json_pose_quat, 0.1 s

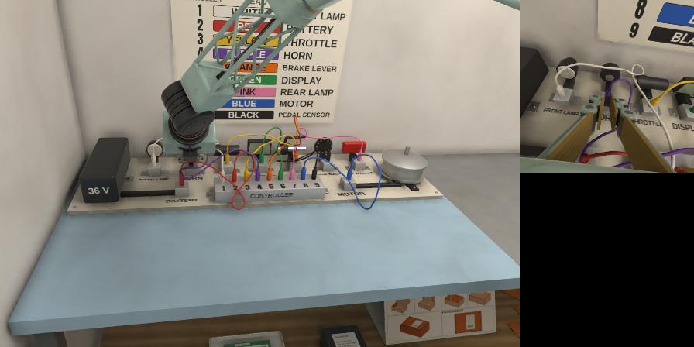R 847 787 917, 71 1 -71, 0 -100 0, 11. Base. Camera -120 771 1414, 86 -17 -49, -16 -99 6
{"arm": {"position": [0.847, 0.787, 0.917], "rotation": [0.003, -0.924, -0.001, -0.381], "gripper": 0.011}, "base": [0.000, 0.000, 0.000]}

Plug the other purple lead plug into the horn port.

{"arm": {"position": [0.847, 0.787, 0.918], "rotation": [-0.001, -0.925, -0.003, -0.380], "gripper": 0.026}}
